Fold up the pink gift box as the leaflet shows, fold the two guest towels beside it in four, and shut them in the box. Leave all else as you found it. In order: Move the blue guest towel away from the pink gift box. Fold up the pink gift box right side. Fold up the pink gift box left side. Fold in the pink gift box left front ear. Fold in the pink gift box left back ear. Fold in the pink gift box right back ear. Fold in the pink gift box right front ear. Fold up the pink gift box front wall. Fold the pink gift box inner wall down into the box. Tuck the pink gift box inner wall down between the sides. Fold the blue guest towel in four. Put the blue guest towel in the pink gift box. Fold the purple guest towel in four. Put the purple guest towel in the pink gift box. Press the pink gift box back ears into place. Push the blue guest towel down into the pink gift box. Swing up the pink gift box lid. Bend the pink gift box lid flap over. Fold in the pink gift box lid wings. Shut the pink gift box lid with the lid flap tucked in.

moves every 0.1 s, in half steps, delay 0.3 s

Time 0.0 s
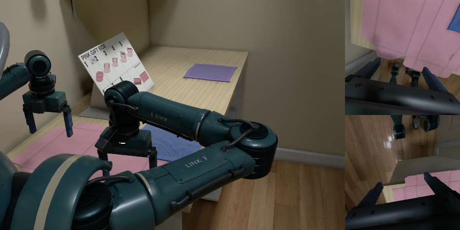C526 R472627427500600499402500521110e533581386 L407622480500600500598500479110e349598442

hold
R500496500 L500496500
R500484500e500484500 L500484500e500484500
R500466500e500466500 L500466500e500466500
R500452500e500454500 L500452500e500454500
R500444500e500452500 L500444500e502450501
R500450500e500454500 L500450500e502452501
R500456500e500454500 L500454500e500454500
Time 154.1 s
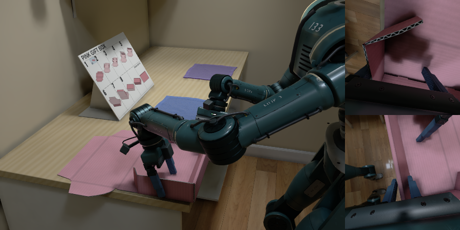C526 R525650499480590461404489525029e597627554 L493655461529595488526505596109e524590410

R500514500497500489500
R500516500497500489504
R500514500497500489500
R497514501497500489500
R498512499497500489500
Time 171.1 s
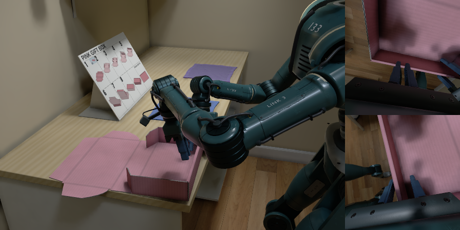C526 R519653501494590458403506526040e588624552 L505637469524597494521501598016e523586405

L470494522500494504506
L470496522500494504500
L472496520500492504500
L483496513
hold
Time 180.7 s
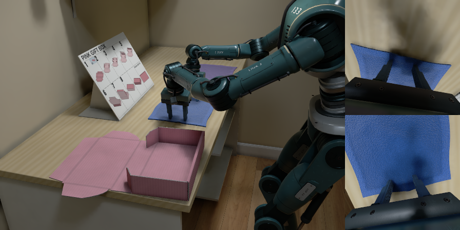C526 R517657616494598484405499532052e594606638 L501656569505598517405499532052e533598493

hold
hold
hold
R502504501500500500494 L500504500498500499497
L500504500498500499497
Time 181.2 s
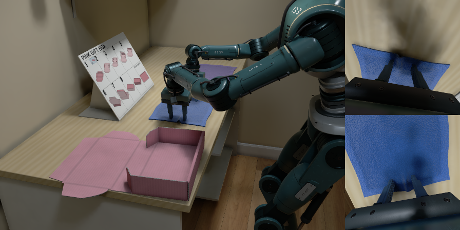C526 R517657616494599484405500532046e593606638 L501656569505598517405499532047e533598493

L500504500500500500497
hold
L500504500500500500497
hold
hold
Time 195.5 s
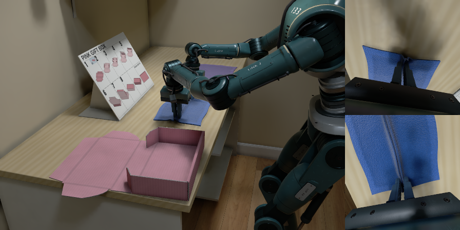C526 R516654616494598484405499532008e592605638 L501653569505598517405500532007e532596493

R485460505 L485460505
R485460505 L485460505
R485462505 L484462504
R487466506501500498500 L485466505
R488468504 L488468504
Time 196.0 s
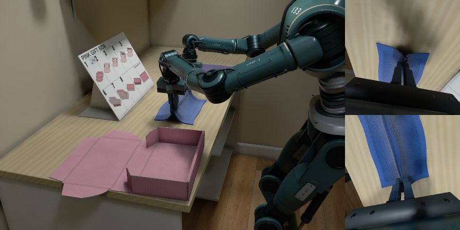C526 R513644617494598484405499532008e588601639 L497643570505598517405500532007e530591495

R489472503 L489472503
R488472504 L489472503
R488472504 L489472503500498500500
R488470504 L488470504
R489472503 L486472503
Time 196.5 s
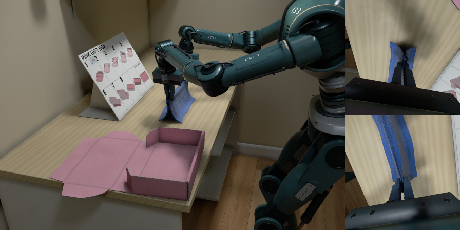C526 R509635618495599484405500532008e584597639 L494635571505598517405500532007e528587497

R491474504 L489474503
R493484503 L493484503
L499494502
R500500500 L500500500
hold
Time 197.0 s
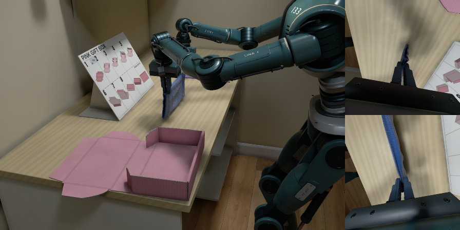C526 R507628619495599484405500532008e581593639 L491627572505598517405500531007e527583500

hold
hold
R502500501
hold
R501500503
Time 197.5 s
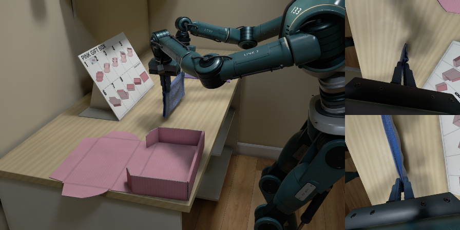C526 R506628619495599484405500532008e581593639 L491627572505598517405500531007e527583500

hold
hold
L500500500
hold
hold
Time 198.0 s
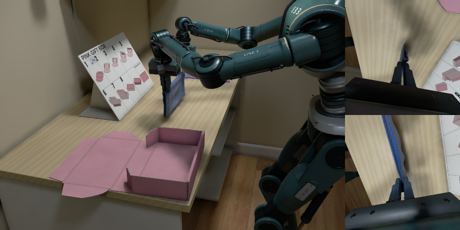C526 R507628620495599484405500532008e581593639 L491627573505598517405500531007e527583500

hold
hold
hold
hold
hold
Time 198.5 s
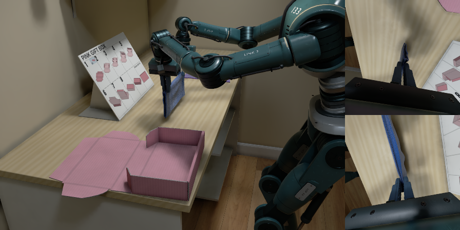C526 R506628620495599484405500532008e581593639 L491627573505598517405500531007e527583500

hold
hold
hold
hold
hold
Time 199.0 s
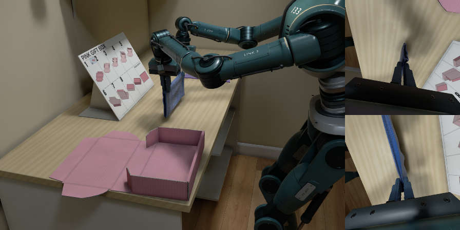C526 R506628620495599484405500532008e581593639 L491627573505598517405500531007e527583500

hold
hold
hold
hold
hold
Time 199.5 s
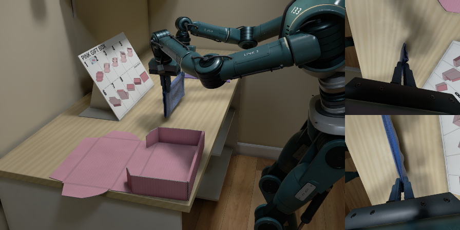C526 R506628620495599484405500532008e581593639 L491627573505598517405500531007e527583500

R504508498501500503500 L503508499501500503500
R508516498502500508500 L508516498502500508500
R511520497504500509500 L511520497504500509500
R512518496504500509500e525524506 L512518496504500509500e500514472
R515518495503500511500e531528507 L516520493503500511500
R520520494503500514500 L521520492503500514500
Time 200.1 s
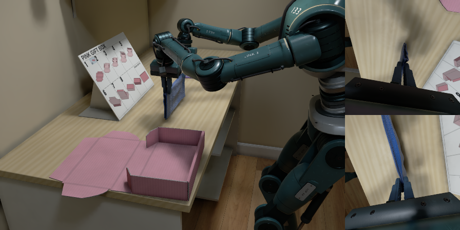C526 R508631619490598485405495532008e584595640 L492630572501598518405495531007e528585497

R523520493503500514500 L523520493505500515500
R523520493504500512500 L521520492506500513500
R523522493504500512500 L521522492504500512500
R523522493505500515500 L523522493503500514500
R525522494505500515500 L526522492505500515500
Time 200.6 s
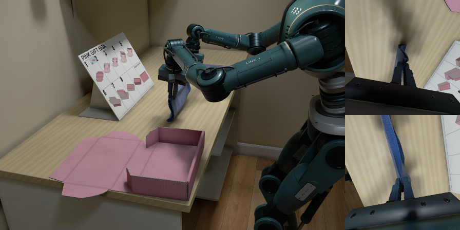C526 R513636617479597489406484531008e593602643 L497635571490597522406484531007e529591488

R526522492505500515500 L526520492505500515500
R526524492505500515500 L525524489505500515500
R526524492505500515500 L524524491505500515500
R526522492505500515500 L526522492505500515500
R526522492505500515500 L526522492504500516500
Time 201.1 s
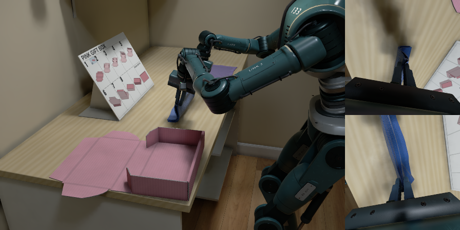C526 R519642615467594493409470530008e605607646 L503641568478594526409471530007e532596481

R523522493503500514500 L524520491505500515500
R523520493504500512500 L524520491503500514500
R523518493504500512500 L521518492504500512500e526532483
R523518493504500512500 L523518493504500512500e536542487
R523518493504500512500 L523518493503500514500e542546485
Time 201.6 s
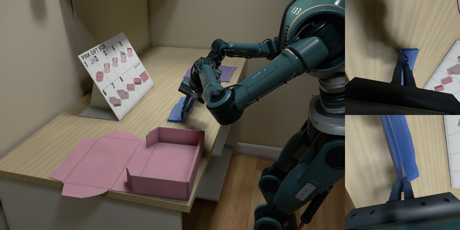C526 R526647613455589497414458529008e616609648 L510646566466589530414458529007e536602475

R522518495504500512500 L521518492503500514500e540542487
R519516495504500509500 L519514492503500511500e533534487
R517512494502500508500 L516510493502500508500e527524490
R515508495501500505500 L515508495503500507500e524520491
R515508495501500505500 L515508495503500507500e526520492
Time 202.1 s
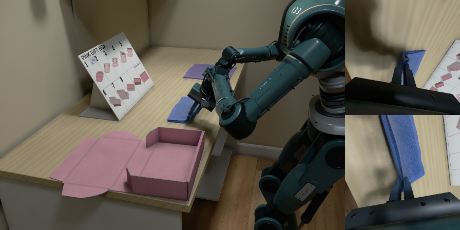C526 R531652611446584500419448527008e626611648 L516651564457584533419448527007e545612471

R515510495503500507500 L515510495503500507500e526520492
R515508495503500507500 L514508497501500505500e525518494
R508504498 L509506496500500504500
hold
L500500500
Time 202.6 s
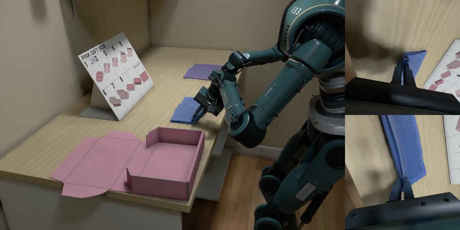C526 R535654610441581501422443526008e631611648 L520653563453581535422443526007e552617469

hold
R500500500500500500503 L499498502500500500504
R499498502 L497498501
R496496502500502500511 L495496501500500500511e510508503
R493494503 L495494501e514512504
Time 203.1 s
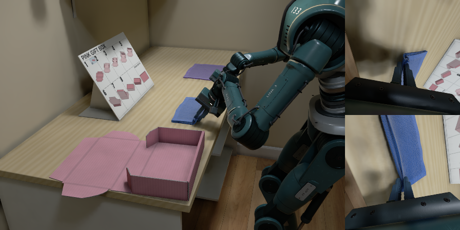C526 R536654610441581501422443526011e632611648 L520653563452581534422443526011e552618469

R495494501500500500505 L497494501500500500505e513512505
R504490498 L505490499e513510501
R515484495 L515486495500500500503e516510500
R521482492 L520482494
R523482493500500500505 L520482494
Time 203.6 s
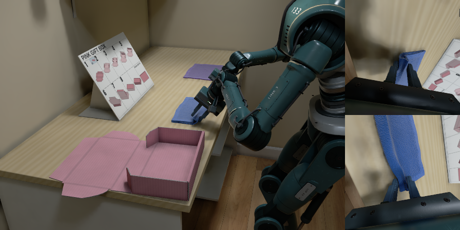C526 R535653610441581502422443526025e631611648 L519652563452581534422443526025e555620470

R520482494 L519482492
R517484494 L519484492
R512490496 L512490496
L504498498500500500503
L500500500
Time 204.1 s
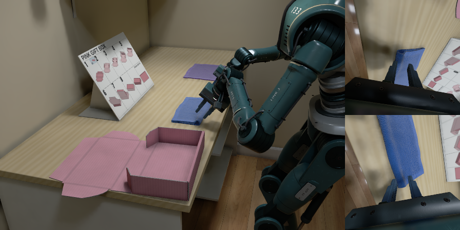C526 R540648608441581502422443526030e634609650 L525647561452581535422443526028e557621469

hold
hold
hold
hold
hold
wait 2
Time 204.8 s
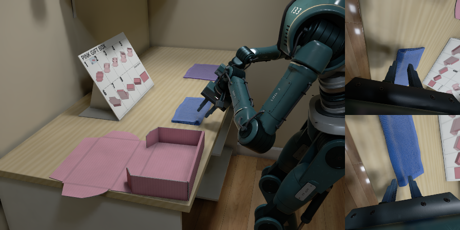C526 R541647608441581502422443526030e634609650 L525647561452581535422443526031e557621469

R489498503494512494503 L502498501493510500500
R478494505488524488505 L504496500486520501504
R471492506486528485500 L504496500483526501500
R471492506487528483500 L504496500480528502504
R473492507486528485500 L506496501480528502500
R473492507486528485505 L505496503483526501500e472480509
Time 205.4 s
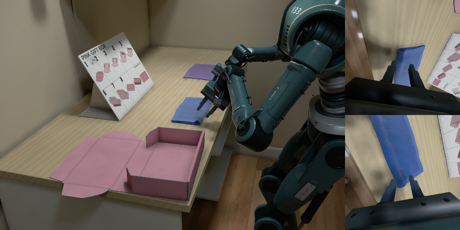C526 R537647609447585504423450540035e628612647 L526646561455583533427445539035e554619470

R474492505486528485500 L504496500483526501500
R472492504486528485500e450512470 L504496500481528500505
R474492505486528485500 L506494501481528500500
R474494505486528485505e451496485 L506494501480526502500
R473492507488528486500e450482498 L504494500482526503500
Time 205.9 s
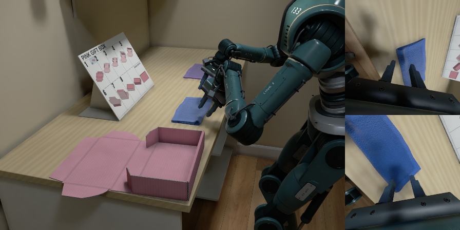C526 R530644611461592504431467564040e615616641 L527645562462588529440453565043e547614472

R473492507489528484500e450474502 L503496502483526501505
R472492504486528485500e451472503 L506496501481526500500
R472492504486526485505e455474501 L506496501481526500500
R474492505486528485500e456480495 L506496501483528501500
R475492503486528485500e459480491 L505496503483528501500
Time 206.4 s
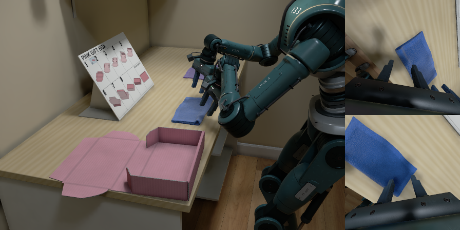C526 R523643612475597501446485583045e602611639 L528643562467592522459465584048e542610476

R477498496490528485500e459478491 L503498514484528500500
R479506488496530484500e458474489 L501502526485528498503
R481510481500530484500e456476483 L500506531486530496500
R482508480500530484500e458482477 L500506531486530496500
R482508480499530483500 L500506531486530496500
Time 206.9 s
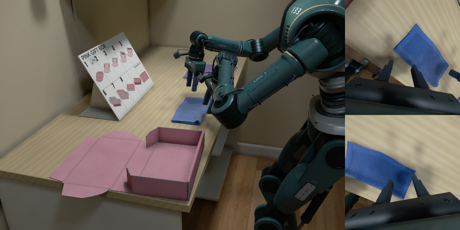C526 R516642612489599496469500595050e591606637 L530643565471595516482479596048e538606482

R482508480499530483500e460484469 L499506532487530495500
R482508480499530483500e462478475 L499506532487530495500
R482508480499530483500 L500506531486528496500
R481508481499532483500 L499506529489522498500
R482508480499530486500 L497506528494514499500
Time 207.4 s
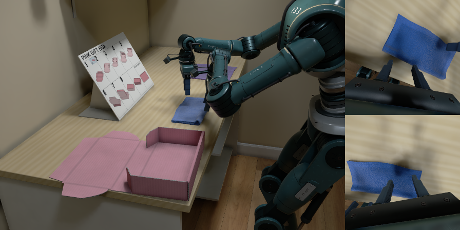C526 R512644606504600497497503600050e580601630 L530645573479597510509492599051e536601493

R488510477501522491500 L496508526498510499500
R494512471501516494500 L496508526498508499500
R497512470503512495500 L496508526497508498500
R496512467502512497500 L495508527497508498500
R496512467502512497500 L495508527497510498500
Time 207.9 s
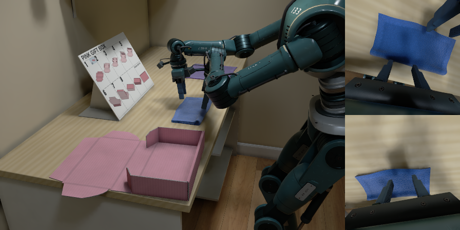C526 R508647600514599494520503598050e573598621 L529647580482598507523497597051e536599501

R499512471502512497500 L494508525498508499500
R499508483 L497504517
R500504493 L499502506500502500500
hold
hold
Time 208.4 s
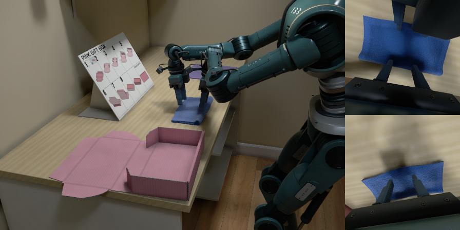C526 R507650593517599495530500596050e570598615 L528649586484599506529499596051e537598508

R500510500 L500510500
R500518500 L500520500
R500524500 L500524500
R500524500 L500524500
R500524500 L500524500
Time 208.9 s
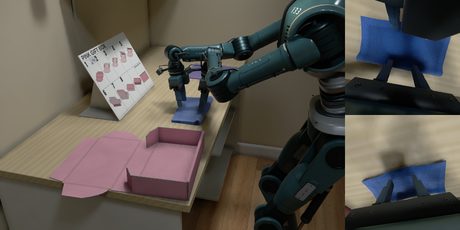C526 R507652593517598495530500596050e570598615 L528651587484599506530499595051e538599508

R499522502 L502524501
R499514502 L500514500500500500497
R500506500 L501508498
hold
hold
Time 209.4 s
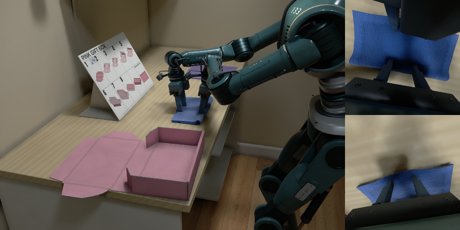C526 R507657593517598495529500596050e570599613 L528655587483598506530500595049e539600508

hold
hold
R500504500500500500495 L501504498498500499497
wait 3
R499504502500500500494 L500504500500500500497
L500504500500500500497
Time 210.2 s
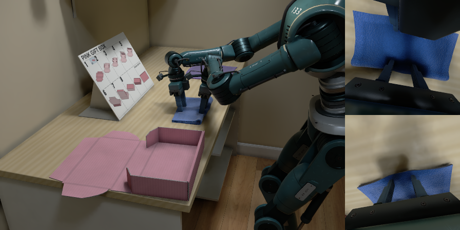C526 R507657593516599495529500596045e570599613 L528656587483598505530500595045e539600508

L500504500500500500497
hold
hold
hold
R499504502500502500495 L501504498500498500497
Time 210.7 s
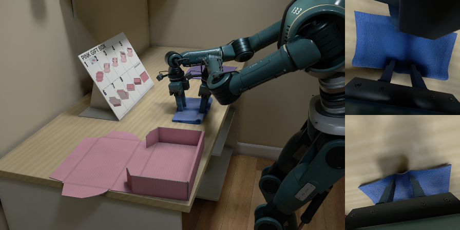C526 R507657593517598495529500596039e570599613 L528656587483598506530500595040e539600508

L501504498500498500497
L501506498498500499497
hold
L500504500
hold
R500504500500500500495 L500504500501500498497
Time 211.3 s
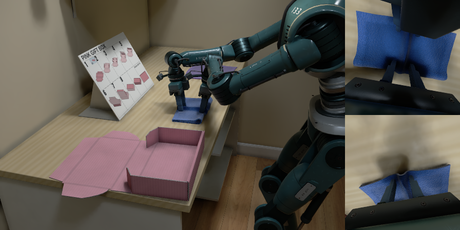C526 R507657593517598495530500595035e570599613 L528656587483598505530500595035e539600508

L501504498501500498497
L501504498500500500497
hold
hold
hold
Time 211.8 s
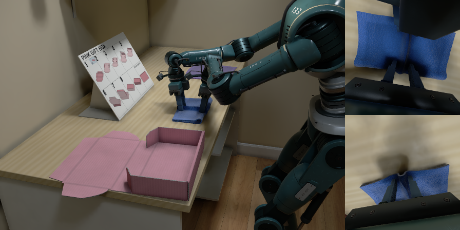C526 R507657593517598495530500595030e570599613 L528655587483598506530499595029e539601508

R499504502500500500494 L500504500498500499497
L500504500498500499497
L500504500501500498497
hold
hold
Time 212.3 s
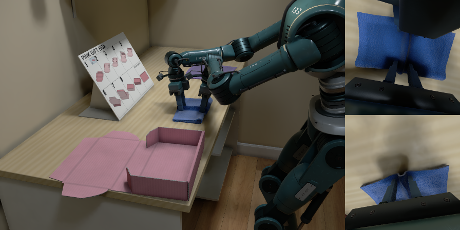C526 R507657593517598495530500595024e570599613 L528655587483598505530500595026e539600509

hold
R500504500500500500495 L499504497498500499497
L499504497498498499497
L500504500500498500497
L500504500500500500500e497494501
